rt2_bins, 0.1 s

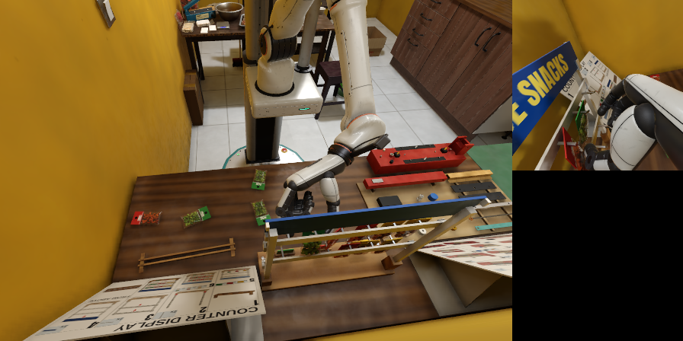R 749 -50 233, 81 -14 -58, -14 -99 4, 39, tips 20 25 168, 21 109 170, 9 62 104, -14 58 91, -31 56 81. Base. Camera 940 -200 743, -60 9 -79, 13 99 1

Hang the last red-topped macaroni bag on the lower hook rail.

0 127 128 128 128 128 128 181 128 128 128 128 128 128 128 128 128 128 128 128 129 128 129 128 128 128
